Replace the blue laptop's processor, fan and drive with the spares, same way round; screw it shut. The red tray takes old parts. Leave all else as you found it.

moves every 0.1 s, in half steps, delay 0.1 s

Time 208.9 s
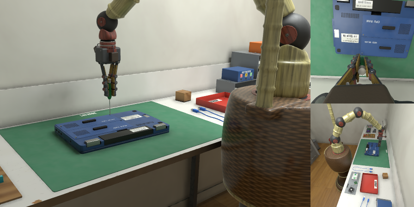C516 R455579570501600500433501426013e531446535

hold
R504504499500498502500
hold
hold
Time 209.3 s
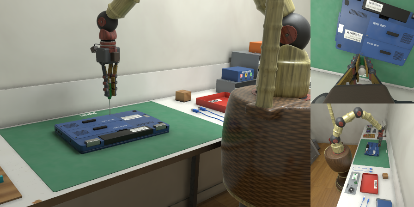C516 R455579570500600500443500418013e531446535

R504490499
R505476497500504500500
R508466492500534500500
R513466487500568500500
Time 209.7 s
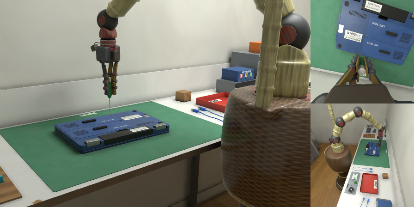C516 R455576569500600500440500420013e532445534

R515474484500592500500
R516484482500602500500
R516492480500606500500
R516494480502606500500
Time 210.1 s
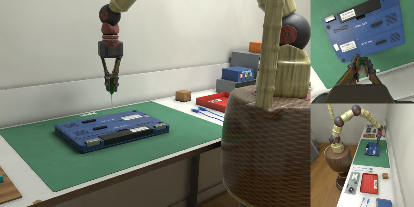C516 R458572566500600500403500474013e535441532

R518496479500606498500
R516494482500608500500
R516494482500608500500
R518496481500606500500
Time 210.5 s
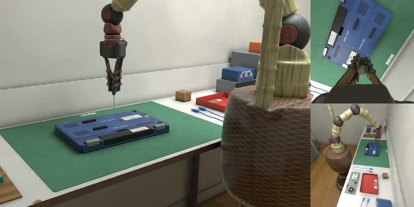C516 R460572562500600500413500549013e537439530

R518496481500606500500
R518498481500608500500
R518498479500608498500
R516498480500606498500
